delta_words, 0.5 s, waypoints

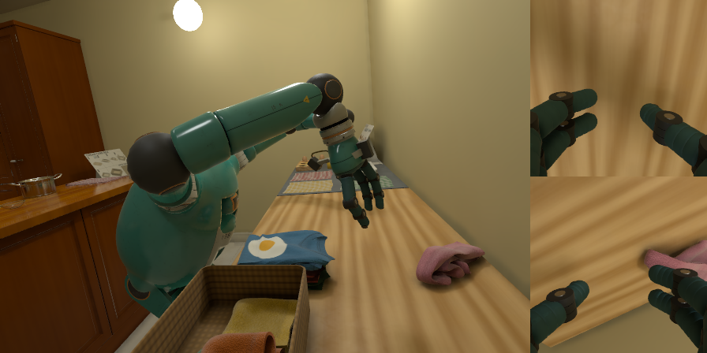R 175 188 524, 29 96 -1, 57 -16 80, 50, tips 0 -34 145, 12 33 146, -12 33 146. L 305 257 1125, -1 100 0, 97 1 -23, 36, tips 0 27 145, 12 -26 147, -12 -26 147. Base. Camera 1156, -2 18 98, 99 12 0

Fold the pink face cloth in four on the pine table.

R right 115 down 33 away 84 tipnear 9 ccw 31 tipright 8 open 1t500500500i500500500m500500500 L right 0 close 1t500500500i500500500m500499500 B500500500
